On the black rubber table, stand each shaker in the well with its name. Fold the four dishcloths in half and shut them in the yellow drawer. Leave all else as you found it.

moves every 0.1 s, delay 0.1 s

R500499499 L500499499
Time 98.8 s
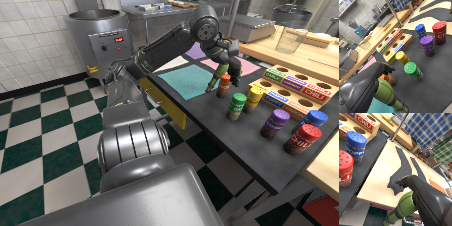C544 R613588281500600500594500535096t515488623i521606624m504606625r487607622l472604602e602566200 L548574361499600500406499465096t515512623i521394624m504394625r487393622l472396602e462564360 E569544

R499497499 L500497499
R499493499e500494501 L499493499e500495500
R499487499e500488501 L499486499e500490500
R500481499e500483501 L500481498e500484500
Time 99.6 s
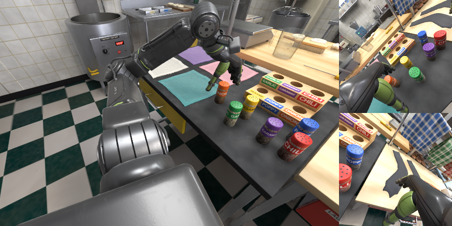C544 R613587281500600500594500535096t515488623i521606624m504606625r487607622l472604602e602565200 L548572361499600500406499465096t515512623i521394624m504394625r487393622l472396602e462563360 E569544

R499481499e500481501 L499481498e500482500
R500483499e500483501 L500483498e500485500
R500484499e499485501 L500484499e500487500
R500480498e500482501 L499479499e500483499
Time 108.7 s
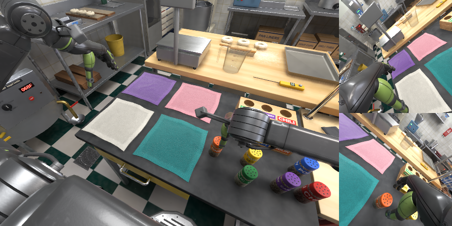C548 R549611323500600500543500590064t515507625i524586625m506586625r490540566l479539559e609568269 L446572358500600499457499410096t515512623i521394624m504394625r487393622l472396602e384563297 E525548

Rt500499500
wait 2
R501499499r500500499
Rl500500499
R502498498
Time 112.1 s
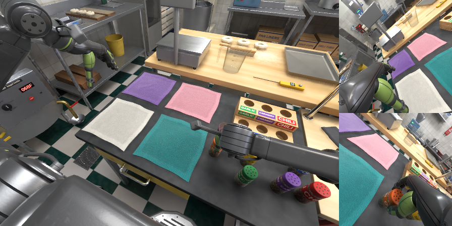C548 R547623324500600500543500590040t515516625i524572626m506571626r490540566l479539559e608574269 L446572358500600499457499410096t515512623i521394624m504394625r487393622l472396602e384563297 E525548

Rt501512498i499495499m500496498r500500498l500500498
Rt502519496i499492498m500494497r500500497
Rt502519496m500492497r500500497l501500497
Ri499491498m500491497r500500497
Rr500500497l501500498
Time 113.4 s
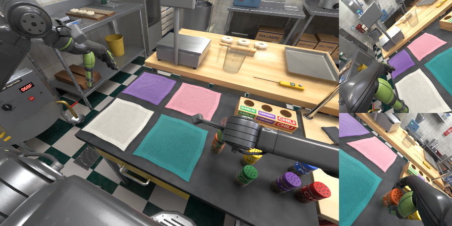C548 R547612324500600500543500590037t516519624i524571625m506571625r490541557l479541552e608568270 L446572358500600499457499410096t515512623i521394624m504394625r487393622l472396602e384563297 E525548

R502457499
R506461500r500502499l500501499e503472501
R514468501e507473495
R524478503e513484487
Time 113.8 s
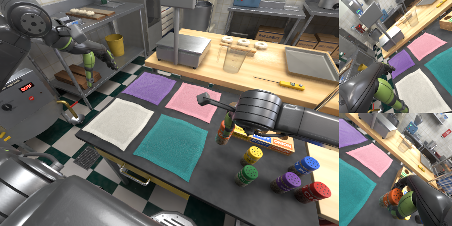C548 R550596324501600500543500590037t516519624i524571625m506571625r490543556l478542551e610556270 L446572358500600499457499410096t515512623i521394624m504394625r487393622l472396602e384563297 E525548

R534488505e518492480
R540496506e521498475
R543499506
R543498507
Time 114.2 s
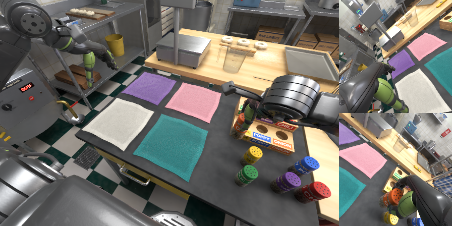C548 R566593327500600500543500590037t516519624i524571625m506571625r490543556l478542551e618555260 L446572358500600499457499410096t515512623i521394624m504394625r487393622l472396602e384563297 E525548

R543499507
R543499507e513508477
R543499507
R544499507501501500500
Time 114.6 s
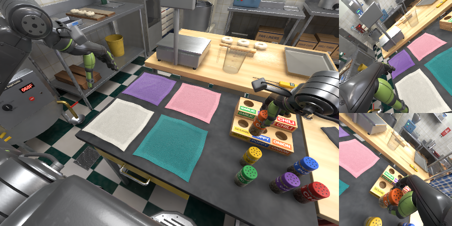C548 R585595331500600500543500590037t516519624i524571625m506571625r490543556l478542551e624558250 L445573358500600499457499410096t515512623i521394624m504394625r487393622l472396602e384565297 E525548

R543500506
R542498506
R542498506
R543498507
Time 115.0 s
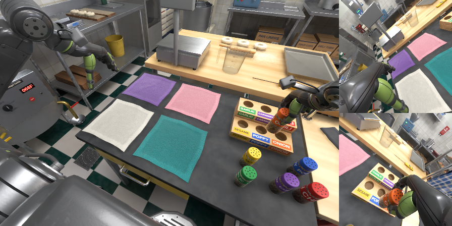C548 R603595335500600500544500590037t516519624i524571625m506571625r490543556l478542551e627558243 L445574358500600499457499410096t515512623i521394624m504394625r487393622l472396602e384565297 E525548

R543499507
R539502506
R532507504
R522513503
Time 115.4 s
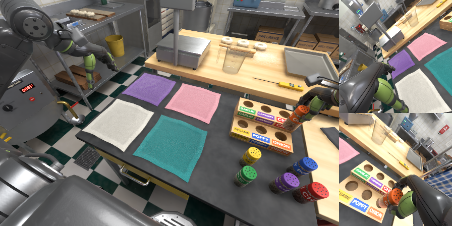C548 R620597338500600500543500590037t516519624i524571625m506571625r490543556l478542551e628559241 L445574358500600499457499410096t515512623i521394624m504394625r487393622l472396602e384565297 E525548

R512519501
R505521500
R502519499
R501514498
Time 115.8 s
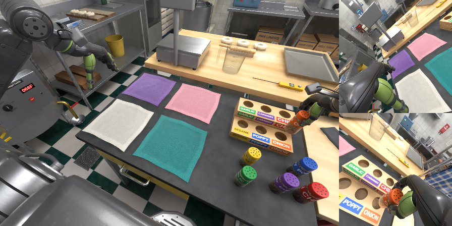C548 R623606338500600500544500590037t516519624i524571625m506571625r490543556l478542551e628563240 L445574358500600499457499410096t515512623i521394624m504394625r487393622l472396602e384565297 E525548

R500506498
hold
hold
hold
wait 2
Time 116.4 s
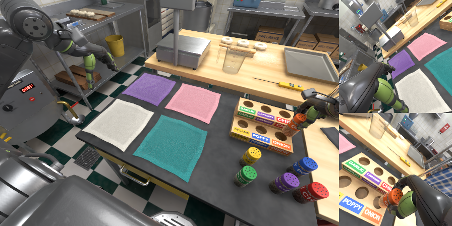C548 R623608338500600500544500590037t516519624i524571625m506571625r490543556l478542551e628563240 L445574358500600499457499410096t515512623i521394624m504394625r487393622l472396602e384565297 E525548

hold
R499498499
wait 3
R500500499
R499502499
R499504499
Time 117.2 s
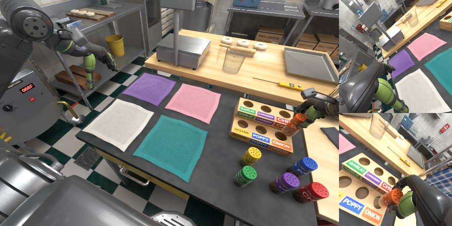C548 R623608338500600500544500590037t516519624i524571625m506571625r490543556l478542551e628563240 L445574358500600499457499410096t515512623i521394624m504394625r487393622l472396602e384565297 E525548

R499504499
R499504499
R498504499
R498505500
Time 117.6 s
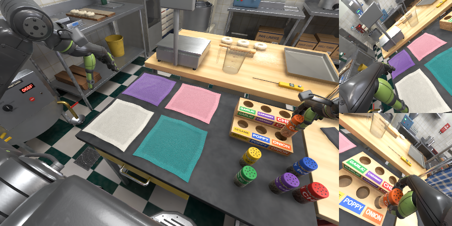C548 R622610339500600500544500590037t516519624i524571625m506571625r490543556l478542551e627564240 L445574358500600499457499410096t515512623i521394624m504394625r487393622l472396602e384565297 E525548

R499505500
R499504499
R499504499
R499504499
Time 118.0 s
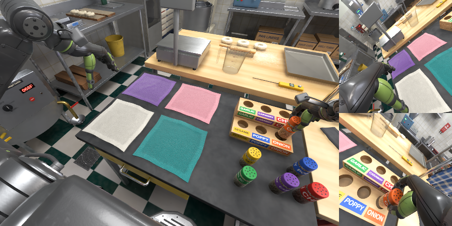C548 R622613339500600500544500590037t516519624i524571625m506571625r490543556l478542551e627565240 L445574358500600499457499410096t515512623i521394624m504394625r487393622l472396602e384565297 E525548

R499504499
R499504499
R500505499
R501505499
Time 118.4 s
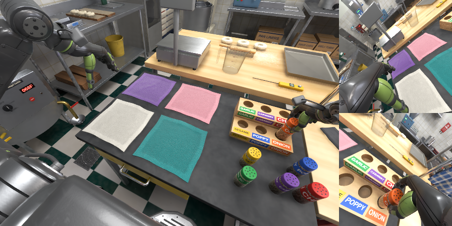C548 R621615339500600500544500590037t516519624i524571625m506571625r490543556l478542551e627567241 L445574358500600499457499410096t515512623i521394624m504394625r487393622l472396602e384565297 E525548

R500504498
R500504498
R500504499
R500504499
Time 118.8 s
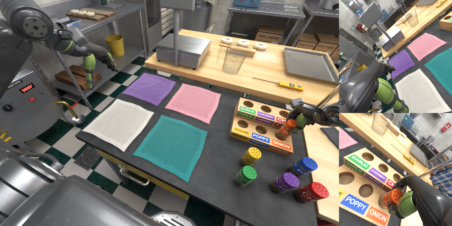C548 R621618339500600500544500590037t516519624i524571625m506571625r490543556l478542551e627568240 L445574358500600499457499410096t515512623i521394624m504394625r487393622l472396602e384565297 E525548

R500504499
R501505499
R500505499
R500504498
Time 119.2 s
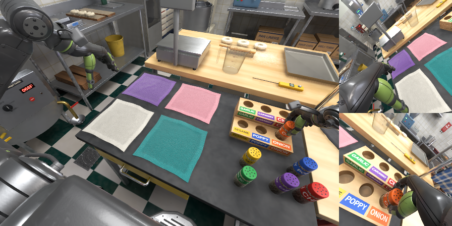C548 R621620339500600500544500590037t516519624i524571625m506571625r490543556l478542551e627569241 L445574358500600499457499410096t515512623i521394624m504394625r487393622l472396602e384565297 E525548

R500504498
R501505498
R501505499
R500499499
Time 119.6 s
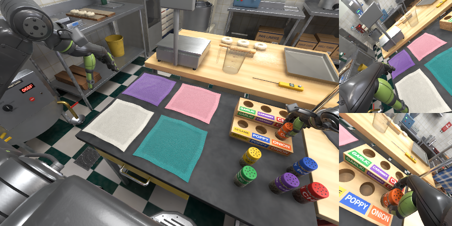C548 R621622339500600500544500590037t516519624i524571625m506571625r490543556l478542551e627569241 L445574358500600499457499410096t515512623i521394624m504394625r487393622l472396602e384565297 E525548

hold
hold
hold
hold
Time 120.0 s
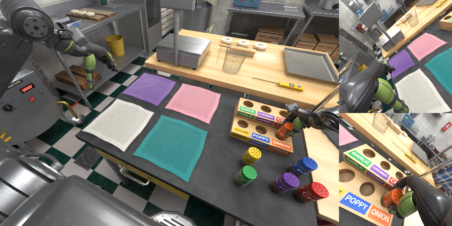C548 R621622339500600500544500590037t516519624i524571625m506571625r490543556l478542551e626569241 L445574358500600499457499410096t515512623i521394624m504394625r487393622l472396602e384565297 E525548

hold
Rt500514498i499493499m500494499
Rt500505500i500498500m500498500
Rt500499500i500501500m500501500
Rt500497500i500503500m500503500
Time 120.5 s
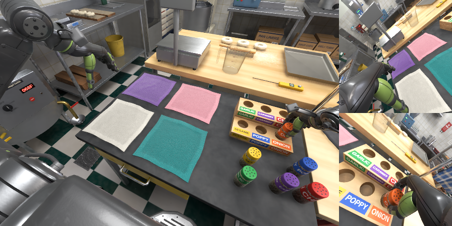C548 R621622339500600500544500590039t515518625i524572625m506571625r490543556l478542551e627569241 L445574358500600499457499410096t515512623i521394624m504394625r487393622l472396602e384565297 E525548

Rt500495500i500505500m500505500
Rt500489500i500514500m500515500r500498504l501498503
Rt500492500i500516500m500518500r500499504l500499503
Rt500496500i500517500m500518500r500498507l500499504
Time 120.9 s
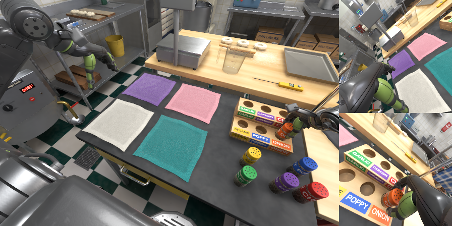C548 R621622339500600500544500590054t515508625i523577625m506577624r490541559l478541553e627569241 L445573358500600499457499410096t515512623i521394624m504394625r487393622l472396602e384565298 E525548

Ri500517499m500517500l500499502
Ri500516499m500517500r500500504l501498504
Ri500516499m500516501r500500502
Rr500500502l501499503
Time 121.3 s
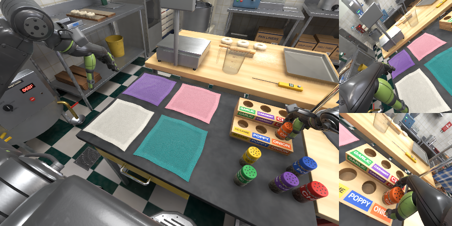C548 R621622339500600500544500590060t515508625i523583625m506584624r490541564l479539557e627569241 L446573358500600499457499410096t515512623i521394624m504394625r487393622l472396602e384565298 E525548

R504498504i501515499m501515501
R504490504r500500501
R503479504t500499500i501514499m501514501l500500501
R501470502i501509499m500507500
